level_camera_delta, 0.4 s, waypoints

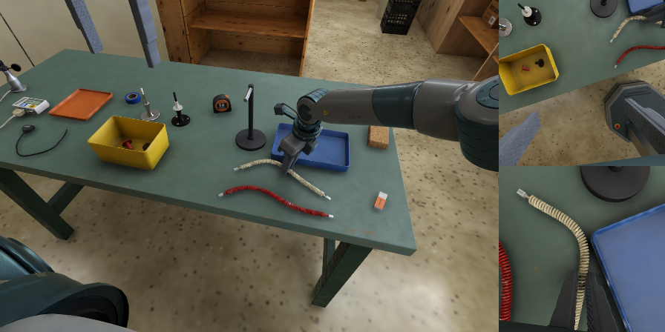R 118 602 545, -15 98 15, 69 0 72, 12. L -235 210 480, 0 100 0, 91 0 -41, 128. Camera 620, 0 74 67, 100 0 0

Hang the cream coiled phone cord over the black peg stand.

R466346510518474497496 L500500500500500500500
